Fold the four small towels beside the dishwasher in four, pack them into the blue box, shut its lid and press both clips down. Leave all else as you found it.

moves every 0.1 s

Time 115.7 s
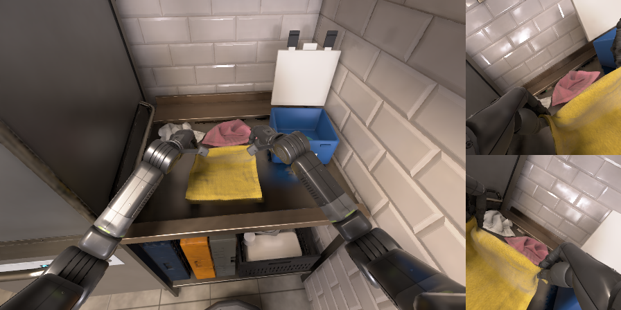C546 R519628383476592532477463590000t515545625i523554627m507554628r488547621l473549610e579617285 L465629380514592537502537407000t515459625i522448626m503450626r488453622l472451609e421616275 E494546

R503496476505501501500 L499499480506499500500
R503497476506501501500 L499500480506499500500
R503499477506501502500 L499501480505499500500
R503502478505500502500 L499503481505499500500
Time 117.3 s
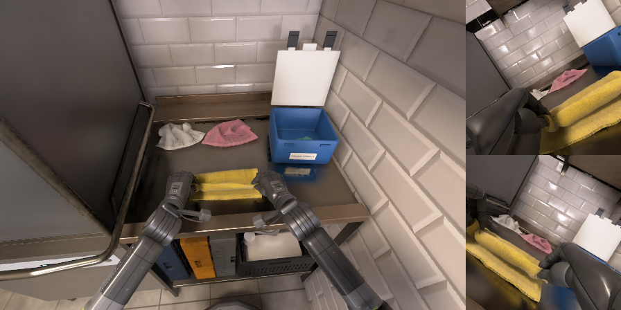C546 R521643351471582550482444581000t515545625i523554627m507554628r488547621l473549610e583630244 L467643353514581557505557418000t515459625i522448626m503450626r488453622l472451609e421631239 E494546

R502504497501500500500 L498504498
hold
hold
hold
hold
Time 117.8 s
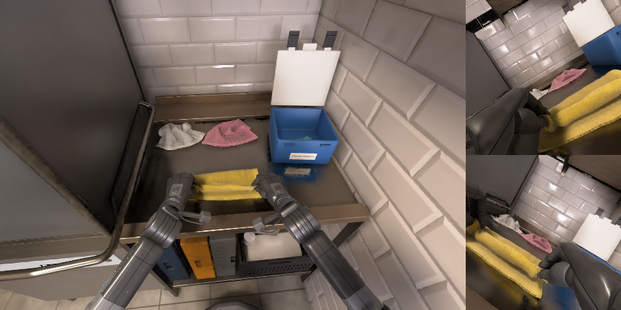C546 R521644351471581551482443581000t515545625i523554627m507554628r488547621l473549610e583631242 L467644352514581557505557418000t515459625i522448626m503450626r488453622l472451609e422631238 E494546

Le510504495
Le517506491
hold
hold
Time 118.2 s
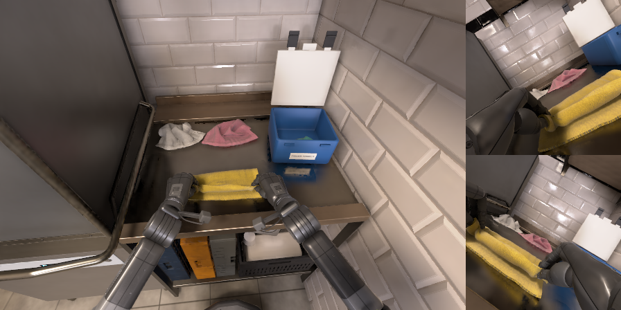C546 R521644351471581551482443581000t515545625i523554627m507554628r488547621l473549610e582631242 L467644352514581557505556418000t515459625i522448626m503450626r488453622l472451609e426633236 E494546

hold
R501496505499500500500 L497497505499499501500
R501492510498500499500 L498494510498498502500
R501489516497500499500e508495524 L498491515497497502500
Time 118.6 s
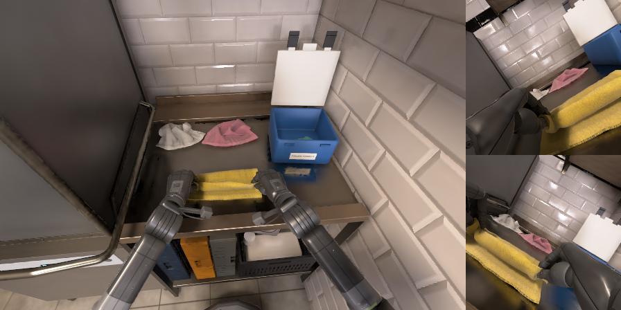C546 R521642353472583549482445582000t515545625i523554627m507554628r488547621l473549610e583630246 L467642355512583555506555417000t515459625i522448626m503450626r488453622l472451609e427632238 E494546

R501487519497500499500 L498489517496497503500
R501486520497499499500 L498488518496497503500
R500486519496499499500 L498488518496497503500e501494527
R500486519496499499500 L498489518496497503500e496492529
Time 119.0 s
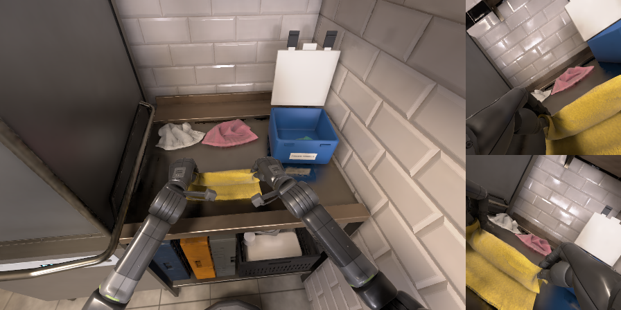C546 R520637361472586544480450584000t515545625i523554627m507554628r488547621l473549610e585628257 L467638362506586551507550414000t515459625i522448626m503450626r488453622l472451609e428631248 E494546

R500487519496499499500 L497490518496497502500e497491528
R500489520496500498500 L497491518496497502500e496489528
R500490521496500498500 L497493519495498502500e493486529
R499493521496499499500 L497496519495499501500e495487526
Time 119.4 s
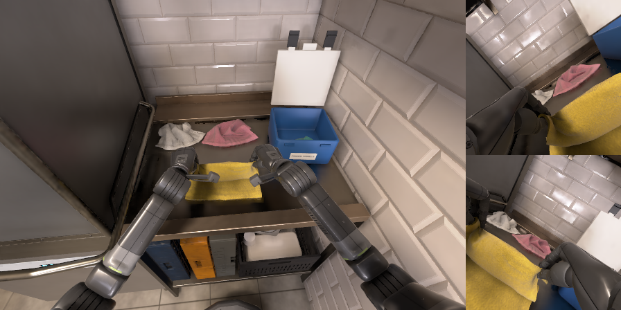C546 R520633369474589538478456587000t515545625i523554627m507554628r488547621l473549610e584624269 L466635369503589545509545411000t515459625i522448626m503450626r488453622l472451609e426626260 E494546

R500495522496499499500 L496498519495500500500
R500495522496499498500 L496498519495500500500
R499495522496499498500 L497498519495500500500
R499496522496500499500 L497499519495500500500e498485522
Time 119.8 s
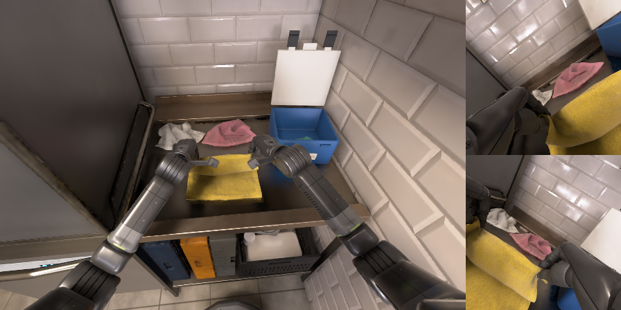C546 R519633379476592532476463590000t515545625i523554627m507554628r488547621l473549610e582620279 L466635377504592538509538408000t515459625i522448626m503450626r488453622l472451609e427621269 E494546

R500498521495500499500 L496500519495500500500e493482524
R500500520496499499500 L495502519496500500500e497484521
R499502519498499499500 L496504520497500500500e503488517
R500504519498500499500 L497505520498500500500
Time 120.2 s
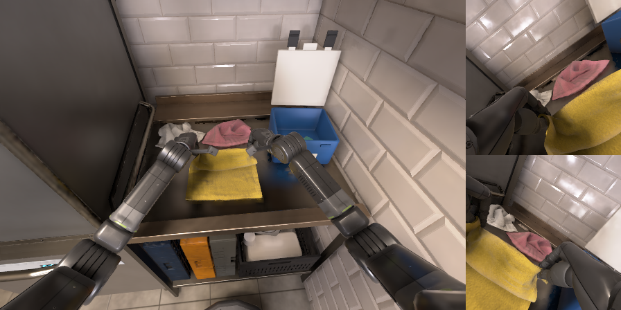C546 R518634387477594526475468591000t515545625i523554627m507554628r488547621l473549610e579615287 L465636386505594533509532406000t515459625i522448626m503450626r488453622l472451609e426615278 E494546

R500505517498500499500 L497506518498500500500
R500504513499500499500 L497506514498500500500
R501504507 L497505509
R501503497501500500500 L497505500501500501500
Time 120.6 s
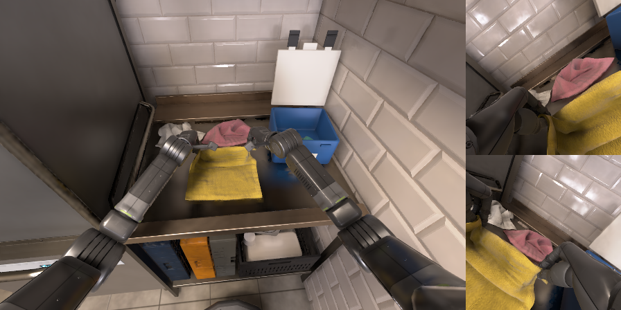C546 R518637391478594525475470592000t515546625i523554627m507554628r488547621l473549610e575613291 L465639391505595531509530405000t515459625i522448626m503450626r488453622l472451609e429612282 E494546

R502502489504501501500 L498503493504499501500
R503501482505501502500 L498502486505499501500
R504500478505501502500 L499501481506499501500
R504500477506501502500 L499502480506500501500
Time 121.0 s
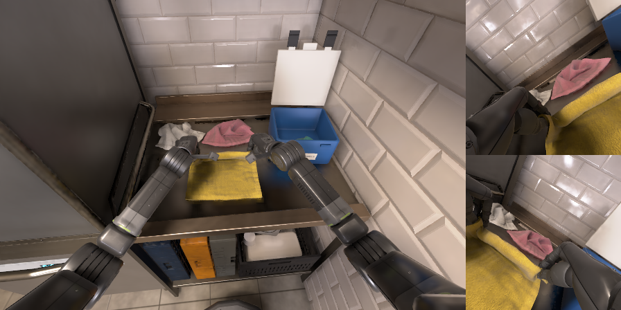C546 R519638384476592532477463590000t515546625i523554627m507554628r488547621l473549610e578618284 L465640385504592538509538408000t515459625i522448626m503450626r488453622l472451609e428617276 E494546

R504501477506501502500 L498502481505500501500
R504501478505500501500 L498502481505499501500
R504500478505500501500 L498501481505499500500
R504500477505501502500 L498501481505499501500
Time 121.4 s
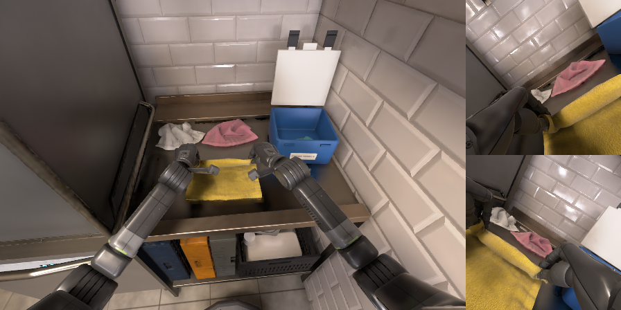C546 R519639375474589539478456587000t515546625i523554627m507554628r488547621l473549610e581623273 L466641377504589545509545411000t515459625i522448626m503450626r488453622l472451609e426622268 E494546

R504500477505501502500 L497501480505499501500
R504500478505501501500 L497501480505499501500
R504501478505501501500 L497501481505499501500
R504502478505501502500 L496502481504499501500
